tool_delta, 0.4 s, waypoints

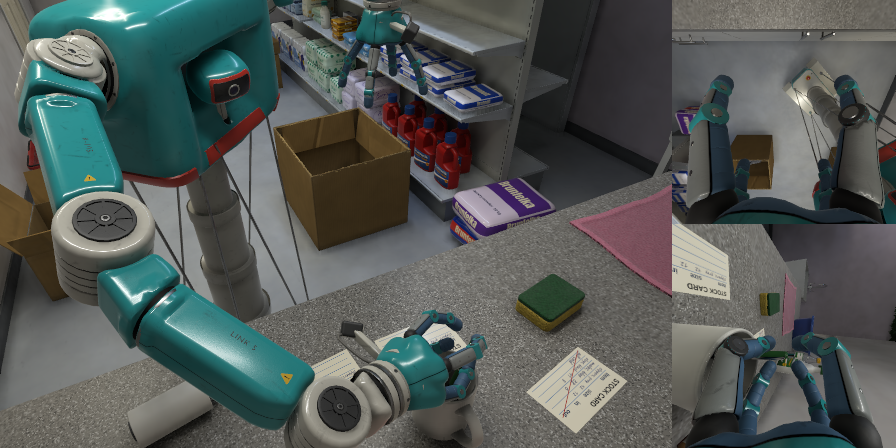R 127 465 349, 74 27 61, 61 -66 -44, 30, tips 0 -22 123, 21 0 123, 0 21 123, -22 0 124. L 63 295 772, 0 100 0, -36 0 -93, 126, tips 0 73 123, 73 0 123, 0 -73 123, -73 0 123. Camera 599, -3 61 79, 100 6 0

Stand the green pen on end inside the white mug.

R506506496500500500506t500497500i505500500m500504500r497500500
